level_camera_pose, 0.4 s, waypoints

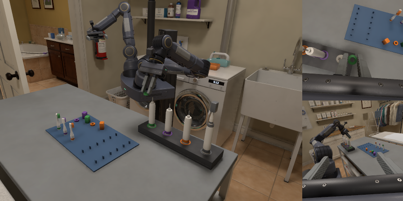R -363 168 1458, 41 7 -91, -91 8 -41, 110. L -10 305 812, -28 84 -46, -85 0 52, 20. Base. Camera 502, 1 40 92, 100 -3 0
R409542614541507409409508459110 L497576453472584454415500552020 B500500500

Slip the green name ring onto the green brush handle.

L507574452472584454414500552000
